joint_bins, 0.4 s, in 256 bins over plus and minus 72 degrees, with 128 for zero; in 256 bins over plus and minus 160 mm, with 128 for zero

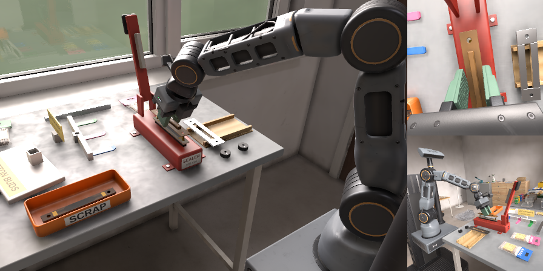R joints -29 9 107 -20 40 40, 502 199 94, 48 2 -88, 3 -100 0, 25. Torso joints 240. Camera -149 563 504, 69 -50 -53, -56 -83 5

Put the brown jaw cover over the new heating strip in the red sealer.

128 128 130 127 126 129 0 128
